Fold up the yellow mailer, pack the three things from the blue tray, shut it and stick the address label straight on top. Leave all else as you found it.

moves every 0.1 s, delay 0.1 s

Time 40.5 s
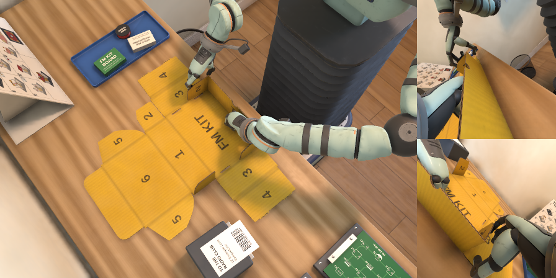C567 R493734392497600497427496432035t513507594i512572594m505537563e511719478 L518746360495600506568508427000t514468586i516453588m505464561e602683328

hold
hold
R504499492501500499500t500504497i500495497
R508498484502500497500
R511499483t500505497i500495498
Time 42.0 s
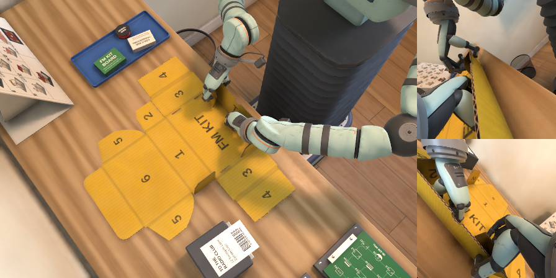C567 R504734382500600499427500432025t513509591i514556592m505537563e517720466 L518746360495600506568508427000t514468587i516453588m505464561e602683328

Ri501495500
R500499501i501495500
Rt500503500i500498499
Rt500506499i500497497m500500498
Rt500507499i500497497m500500497
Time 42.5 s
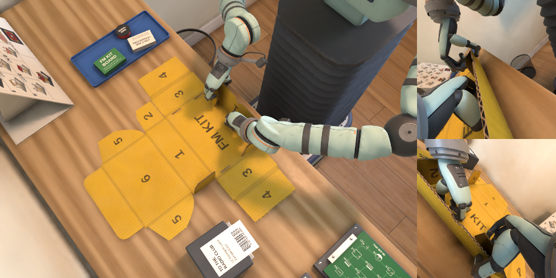C567 R504734382500600500427500432022t513510591i515551592m505537563e517721466 L518746360495600506568508427000t514468587i516453588m505464561e602683328

Rt501507498i501494498
R500499500t501505499m500500497
Rt501505499i501495500m500500497
Rt501505499i501495499
Rm500500498
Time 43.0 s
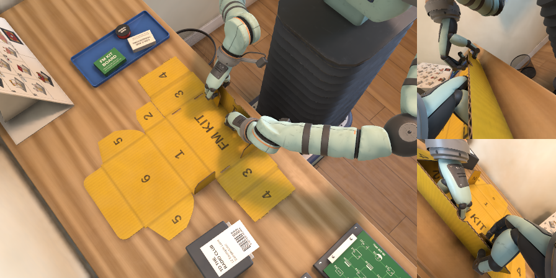C567 R504734382500600500427500432010t513518590i516545590m506537558e517721466 L518746360495600506568508427000t514468587i516453588m505464561e602683328

Rt500501500i500500499m500500501
Rt499497500i499503500
Rt499495500i499504500
Ri499504500
Rt500496500i500504500
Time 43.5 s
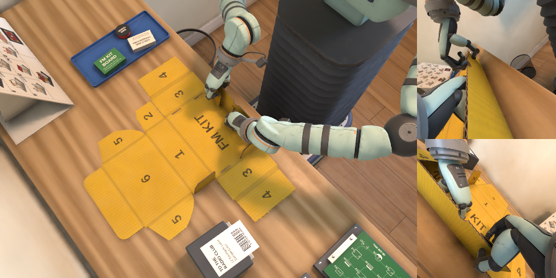C567 R504734382500600500427500432013t513516590i516546589m506537558e517721466 L518746360495600506568508427000t514468587i516453588m505464561e602683328

Rt499495501i499506501
Rt500489505i498517502m500500502
Rt500487506i497518501
Rt500490505i498514501m500500504
Rt500498502
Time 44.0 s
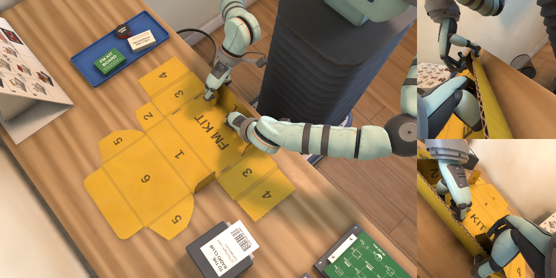C567 R504734382500600500427500432034t513504595i514563591m506537560e517721466 L518746360495600506568508427000t514468587i516453588m505464561e602683328

R499494500t500503498m499500504
R498487500500499500500t500506496i500501500e496497494
R494481499500496501500t500505496e490493495
R488477499499491502500t499505496
R481483500498483502500t500503501i500497500m501500498
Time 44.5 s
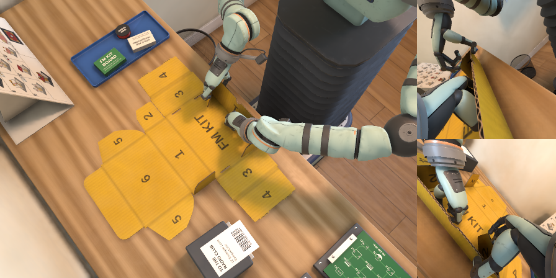C567 R503727382499600499430499428033t513507592i513567591m505537564e513718465 L518746360495600506568508427000t514468587i516452588m505464561e602683328

R475493501497476503500t500505501i500495499m501500497
R471498503496473504500t501505501i501495499 L499500500
R470499503495472504500t501501498i500502500m500500499 L497493498499499500500
R471498503495472504500t500500498 L487491486499493502500
R472498503495472505500m500500501 L475493474499486504500t500503501i500498501m500500501
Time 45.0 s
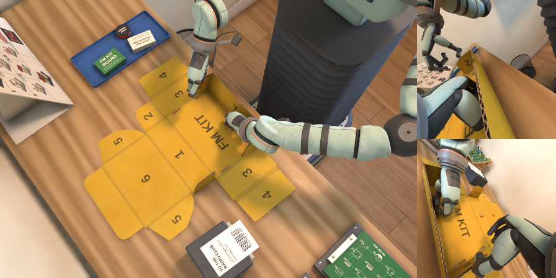C567 R488725382494599491471490405026t513512592i514565591m505537562e498708478 L516745359495600505570507429003t515471590i515449591m505463561e601681328

R471500502495472506500 L471499470499484504500
R474502501496476506500 L475502475499486504500e486502507
R486501500498487504500 L487501487
R497500500 L497499497
hold
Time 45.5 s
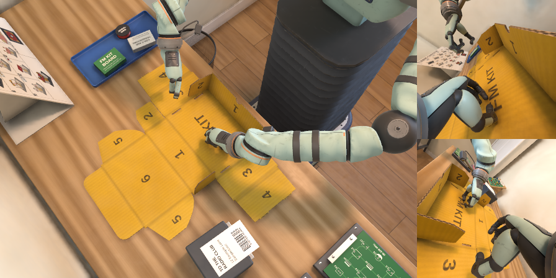C567 R476725382491598482510483402028t513511591i513567591m505537563e492703481 L504745347489599503583511445005t515473590i515448592m505463562e597682330

R502499501
R500498501500499500500 L501498499500499500500
R498498501499496501500 L499498497500498501500
R491502500498490504500 L498501497499498501500
R478511498498482509500 L500507499
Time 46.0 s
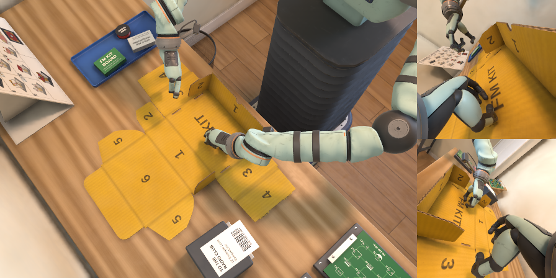C567 R475725382490598481515483403028t513511591i513567591m505537563e492702481 L504745346488599502584511446005t515473590i515448592m505463562e597682330

R470519495497476512500 L501508500500499500500
R466524492496475514500
R468524491496479514500 Lt499501503
R474520493497483513500
R483513496498488509500 Lt499501504i499501501
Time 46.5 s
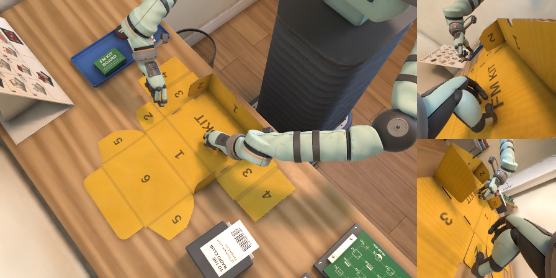C567 R458737378479593469556485418028t513511591i513567591m505537563e491699469 L504746346488599502584511447005t515472588i515447591m505463562e596682330

R493505498
R499501499500499502500
Lt499502504
hold
R500504500 L500508501
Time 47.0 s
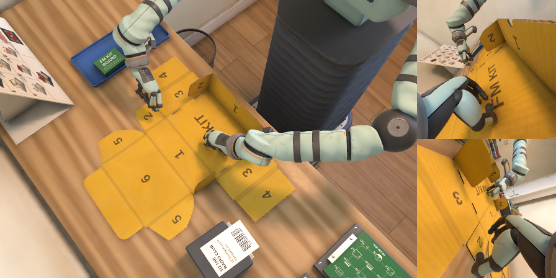C567 R455739377476591465563488423028t513511591i513567591m505537563e492699467 L504745346488599501584511447004t515472589i515448592m505463562e596682330

R501512499 L500509501t499503505
R502515497
R502512497 Li500501500
R502506496
R503502495 Lt499504505
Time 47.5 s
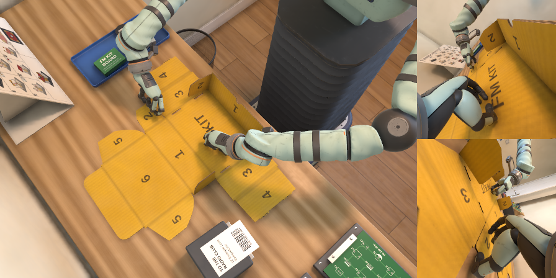C567 R456745376475591465563488423028t512511591i513567591m505537563e493700465 L504745346488599501584511447004t515472589i515448592m505463562e596682330

R504501494 Lt498504505
R504501494 Lt498505506
R504501494
Rt501502499
R503499495
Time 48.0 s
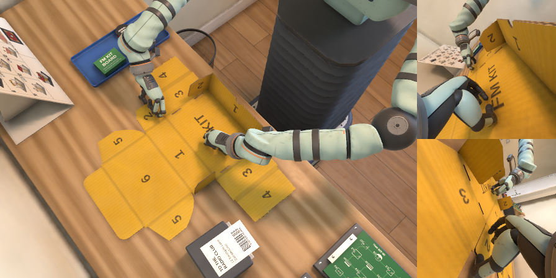C567 R457745375475591466563488423031t512509591i513567591m505537563e494700464 L504745346488599501584511447005t514473590i515449592m505463562e596682330

R502496495 Li500499500
R503492495t502504498
R504488495t501505498 Lt499504505
R505485494
R506483493t501506497
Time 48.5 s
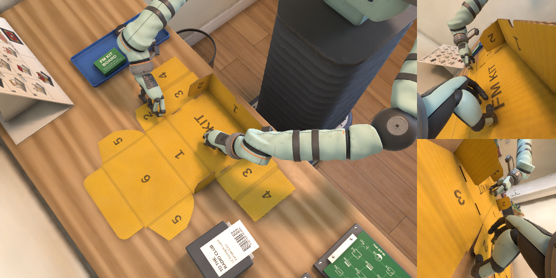C567 R457741375475591466563488423031t513508592i513567591m505537563e493699465 L503745346488599501584510447005t515473590i515448592m505463562e596682330

R507482490
R510481487t501506497 Lt499503505
R513484484t501506497
R514487482 Lt499503504
R514491481499499498500t503504498
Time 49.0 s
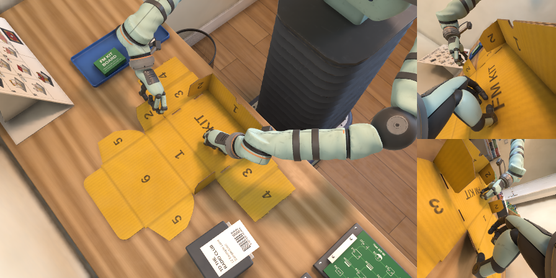C567 R461731371475590466563488423027t511513590i513567591m505537563e491696463 L504745346488599501584511447005t514473591i515448592m505463562e596682330

R514495481498499497500 Lt500503504
R515500480498499497500t505499499
R517505479497499498500t505497500
R517511480497499498500t506495501
R515516482497499497500t505494501 Lt499505504
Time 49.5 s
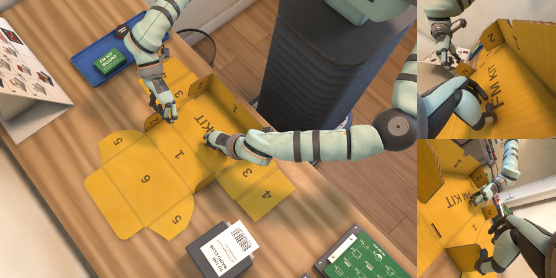C567 R469729360478590462564484425023t514516589i513567591m505537563e494697456 L504745346488599501584511447003t515471590i515448592m505463562e596682330

R512515484497499498500t502495501
R509516488497499498500t500495500 Lt499506504
R507515491497498498500t499496500
R506513493497498498500
R505511494497499498500t498498499 Lt498505505
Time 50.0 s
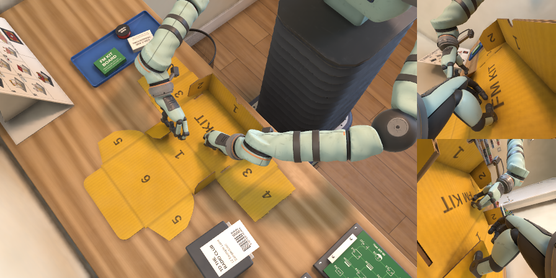C567 R475738353483589457565477428029t516510591i513567591m505537563e500699450 L504745346488599501584511447004t515472589i515448591m505463562e596682330

R503510496498499498500t498499499
R502508498t498499499 Lt498505505
R500505499499500499500
R500505500t499499499 Li500501500
hold
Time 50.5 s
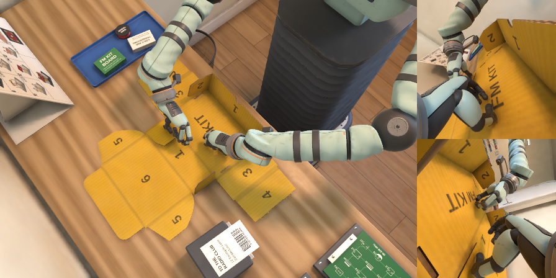C567 R477741351486588454566473429029t513511590i513567591m505537563e501700448 L504745346488599501584511447005t514473589i515448591m505463562e596682331

hold
R499504498
R498499499t501499500
R497489502 Lt500506505
R494479505 Li500500501
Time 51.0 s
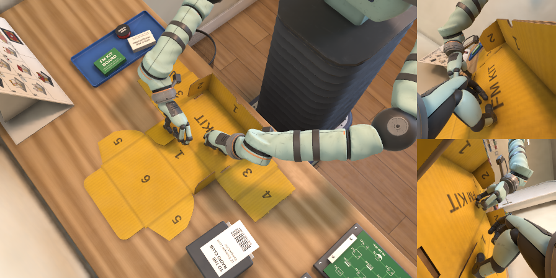C567 R476740352486588454565474429029t512510591i513567591m505537563e501700449 L504745346488599501584511447004t515473589i515449591m505463562e596682330

R492475509t501499500
R492475511 Li499499501
R491476511t501500500
R488478518503500498500t500501500
R484482529509501496500 Lt498506505
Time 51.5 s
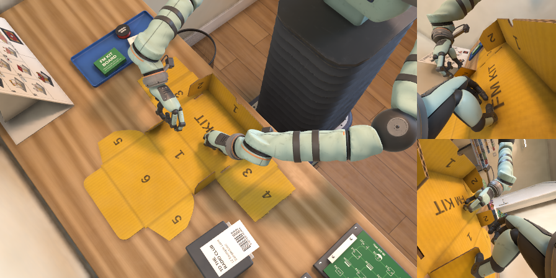C567 R471726358487589456565474429029t513510591i513567591m505537563e494697456 L503745346488599501584511447004t515473589i515449592m505463562e596682330

R482486537512502494500
R482489540512502494500 Li499498500
R485497541510501495500
R489509542507501498500
R493518541
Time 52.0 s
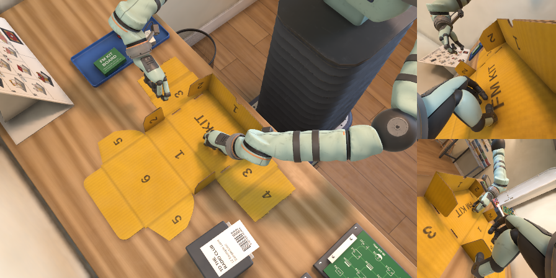C567 R463724381493596473561483423029t513511591i513567591m505537563e487694470 L504745346488599501584511447005t515473589i515447592m505463562e596682330

R496521541502500501500
R496522541502500501500 Lt498505505
R496523540
R497520536501500501500
R497517530
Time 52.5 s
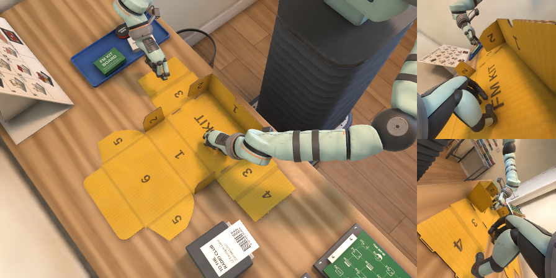C567 R461736404490596476561486422029t513511591i513567591m505537563e490700489 L504745346488599501584511447005t514473589i515447592m505463562e596682330

R498511519501500501500
R499505507 Li500501500
hold
R500499499
hold
R501504498
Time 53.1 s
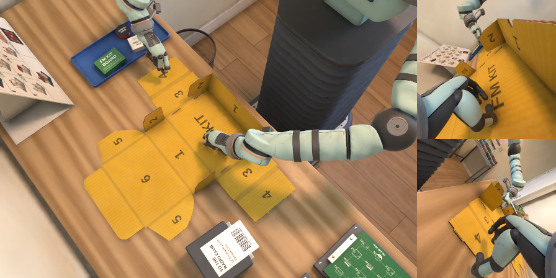C567 R461739409490597476561487422029t513511591i513567591m505537563e492701493 L504745346488599501584511447005t514473589i515448592m505463562e596682330

R502513497
R503516496 Lt499505505
R503512496
R503506496
R504502495
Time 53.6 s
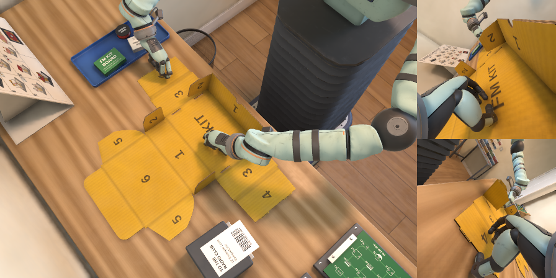C567 R462745407490597476561487422029t513511591i513567591m505537563e493704491 L503745346488599501584511447005t515473589i515448592m505463562e596682330

R504501494
R504501494
R504500494 Lt499504505
R503500495
R502498495t501503499
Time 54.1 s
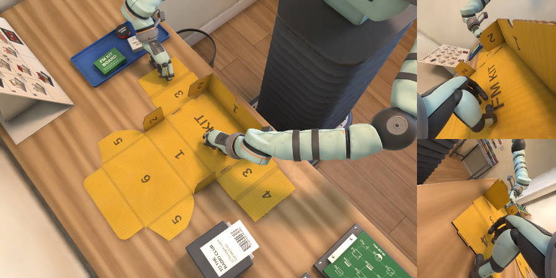C567 R463745406489597477561488422031t513508591i513567591m505537563e493704491 L503745346488599501584511447006t514474589i515448592m505463562e596682330

R502495496t501504499
R503492496
R504488495t500505498 Lt499503504
R505484494t500506497
R506482492 Lt499502504
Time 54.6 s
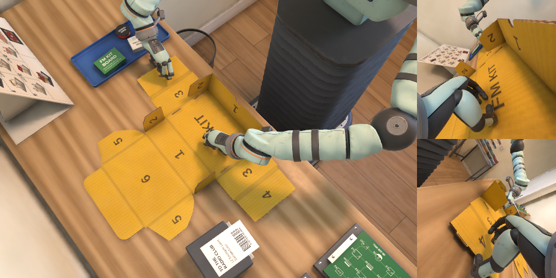C567 R463741406489597477561488422031t513508592i513567591m505537563e492702491 L503745346488599501584510447006t515474589i515448592m505463562e596682330

R505486492t500507497
R505493494500500499500
R504498495t499506497
Lt500502504
hold
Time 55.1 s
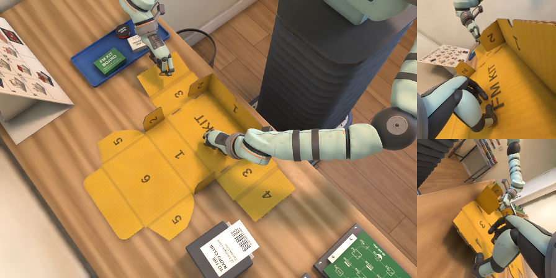C567 R464736405489597477561488422029t513511591i513567591m505537563e491700492 L503745346488599501584511447005t514474589i515448592m505463562e596682330

Lt500501504
Rt500503498i500499500
R506495492497499498500t500501500i500495500
R510488489495498496500t501500500
R512485487493498494500i500495500
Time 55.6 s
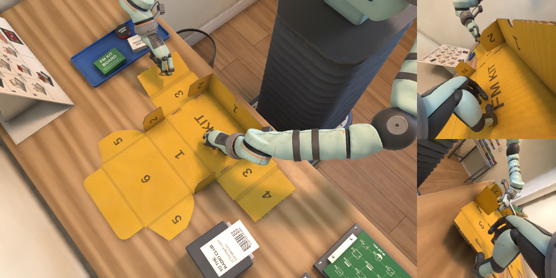C567 R465734404491596475561485422028t512510591i513565591m505537563e491700491 L503745346488599501584511447005t514473589i515448592m505463562e596682330

R512485485492498493500t501501500i501495500
R512489484492498493500t501500500i500495500
R512493484493498494500t501503500i500498500m500500499
R512497484493498494500t502507499i501496499m500500498
R511500485492498493500t502508499i501496498m500500497
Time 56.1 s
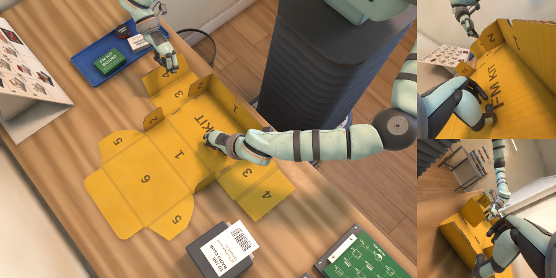C567 R471726397502593463562469428024t511511591i514559591m505537562e492702488 L504745346488599501584511447004t514472589i515448592m505463562e596682330

R507505488493498494500t502507499i501495498m500500497
R504509492t503506500i501495499m500500497
R500511497500501500500t502504500i500495499m500500497 Lt500503504
R497511502504502503500t502503501i501495500
R496508505506502505500t501500500i499505502m500500504
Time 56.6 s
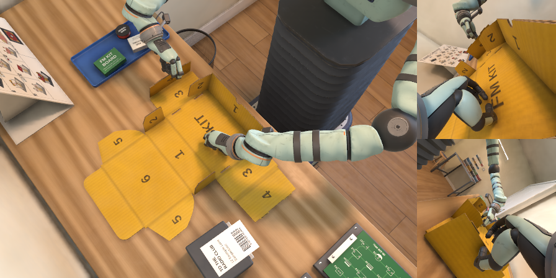C567 R474730393507590457561463430010t514522589i515551589m505537558e494704486 L504745346488599501584511447004t515472589i515448591m505463562e596682330

R495507506506502505500t501499502m500500502
R496504504505501504500t501498502m500500505
R498501501m500500502 Li500500501
Rt500499501m500500502
Lt499503504
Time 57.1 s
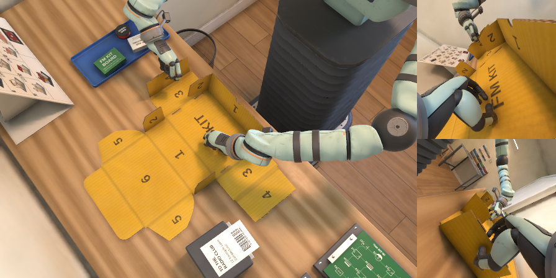C567 R472732396500594465562473426013t515521591i514557591m505537562e493703487 L504745346488599501584511447004t515472589i515448591m505463562e596682330

hold
Lt499503504
R500500499
R501501498 Lt499503504
Li500499501
Rt499501499
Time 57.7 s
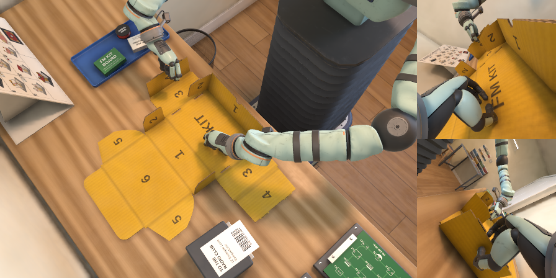C567 R472733395500594465562473426014t515520591i514557591m505537562e493703487 L503745346488599501584511447004t515473589i515449591m505463562e596682330

hold
Li499499501
hold
R499500500i500497500 Li499498501
R498501501503501502500i500495500
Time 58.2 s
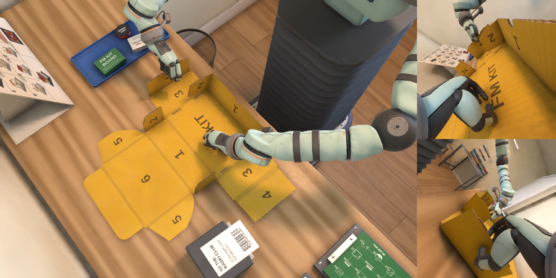C567 R472733395500594465562473426014t514521590i514557591m505537562e493703487 L504745346488599501584511447004t515473589i515449591m505463562e596682330

R496502503504502503500 Lt498504504
R496501503i500495500
R497501503501500500500i500495500
R497501503
R498500502i500495500
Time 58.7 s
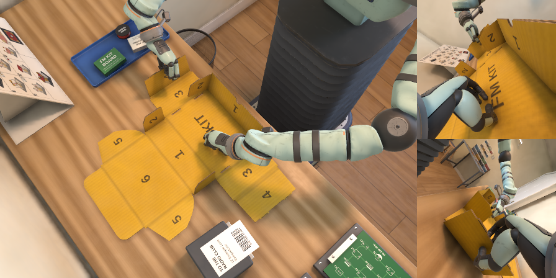C567 R470734397497595469561477424010t514521590i515550592m506537562e492702488 L504745346488599501584511447004t515473589i515448591m505463562e596682330

R498500502i501495500
R498500501i501495500
Ri501495500 Lt498504505
R499500500t501503500i500499499
Rt501507498i501497497m500500498 Li499498502
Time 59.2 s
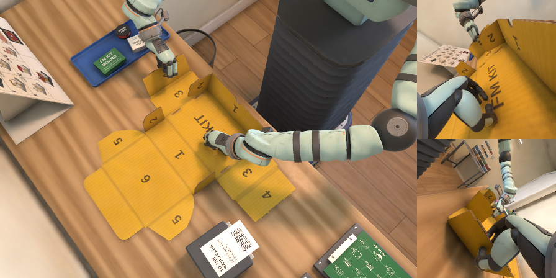C567 R469734398497595469561477424007t514521590i516543592m506537562e492702488 L504745346488599501584511447004t515473589i515448591m505463562e596682330

Rt501511496i501494494m500500497
Rt501510496i501493495
Rt501510496i501492496m500500497
Rt501510496 Li499497501
R501498499501500501500t502511496i501492497m500500497
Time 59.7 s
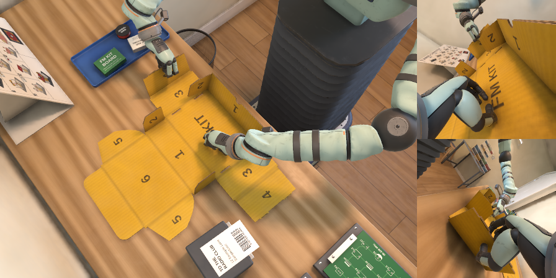C567 R469734398497595469561477424000t514527589i517539588m505537559e492702488 L504745346488599501584511447004t514473589i515448592m505463562e596682330

R501495498502500502500t502512495i502492496
R502492497504501503500i502492495m500500497 Lt499504505
R505487493507502507500
R508483488509504510500i502492494m500500498
R513479483510505513500
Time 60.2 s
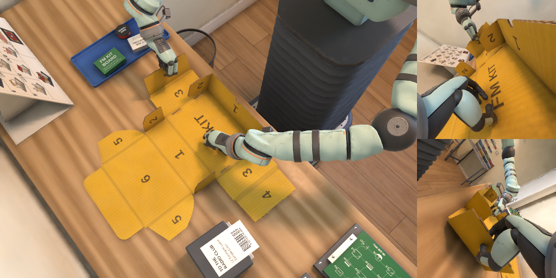C567 R471730397488597477561489422000t515527590i517539590m506538556e489698487 L504745346488599501584511447005t515473589i515447592m505463562e596682330

R516480479511505514500 Li500499501
R518482477511505514500m500500498
R520486475510505513500 Li500500501
R521491474508504512500t501514493m500500498
R521495475506504511500m500500498e503495466 Lt499504504
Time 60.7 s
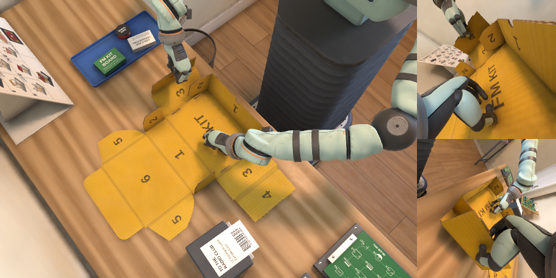C567 R478720386461592499552521417001t515525592i517537589m505540558e484688473 L503745346488599501584511447005t515473590i515447592m505463562e596682330

R519499476505504510500t501515492i501494495m500500498e506499469
R516502480503503507500 Li500501500
R509503488500502503500t502516491m500499499
Lt500504504
Ri501495495
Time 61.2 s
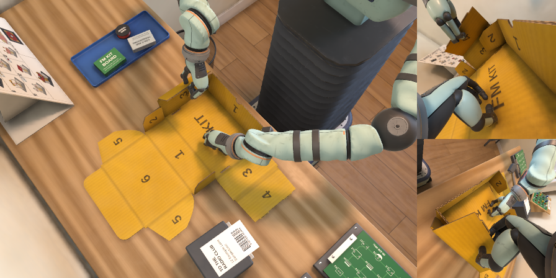C567 R485719378449585509543535417004t513524593i517537589m505543558e486687462 L503745346488599501584511447005t514473590i515447592m505463562e596682331

hold
hold
R495503504498499497500t502510495i501497498m500499500 Li500502499
R491502510496497494500t500502499i500499499m500499500
R486501515494496489500t500499500i500501500m500500501
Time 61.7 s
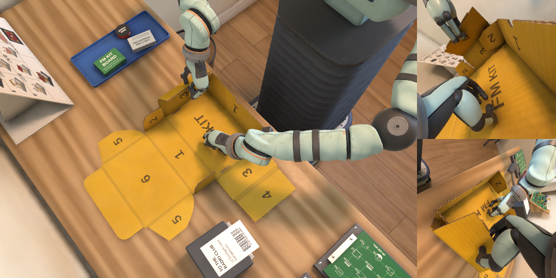C567 R484719379451587507545532417004t513524593i517537590m505543558e485688466 L504745346488599501584511447005t515473589i515448592m505463562e596682330

R483498518492495485500t500498500 Lt500504504
R480489515491495482500t500497500i500502501
R478480505492496482500t500497500i500503501
R476485485495498493500t500494499i499511502m500498500
R474495466499501506500t500491499i498518501m500496501 Lt500504504
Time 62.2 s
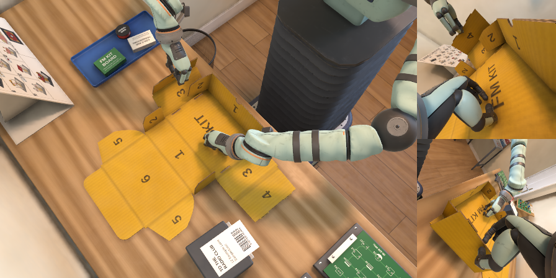C567 R475714384476597491557507418009t513521593i517540590m505543559e483686472 L503746346488599501584511447004t515473589i515449591m505463562e596682330

R473500458501503512500t497487499i497522501 Li500499500
R474500458501503513500t498488499m500497501 Li500499501
R478500464500502512500t499494499m500497502
R483500473500502510500t501501499 Li499499501
R490499486t502505499 Lt499505505
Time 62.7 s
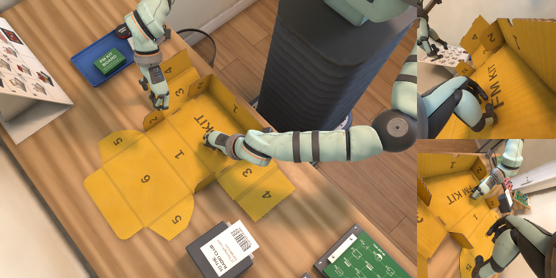C567 R460713364458590493552517416032t511506591i514563592m505538561e487680452 L503746346488599501584511447004t515473588i515449591m505463562e596682330

R497500496t502506499
R500500499t502506500
Li499498501
hold
Rt500499503i499503504m500499504 Lt499505505
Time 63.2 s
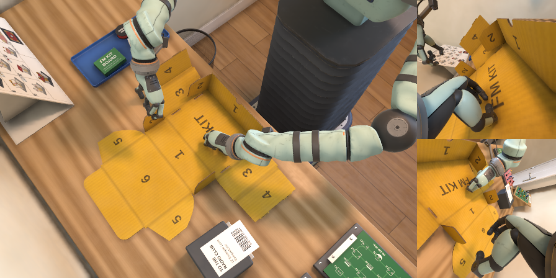C567 R459713361455589493551519416024t514514591i514564592m505537562e487680450 L503746346488599501584511447004t515473588i515449591m505463562e596682330

Rt502493509i500511511m499501518 Li499498502
Rt501484513i502520513m499519536
Rt499478510i503521508m499546538
Rt498482504i504513502m499546526 Lt499505506
Ri502505499m499533509 Li499497502
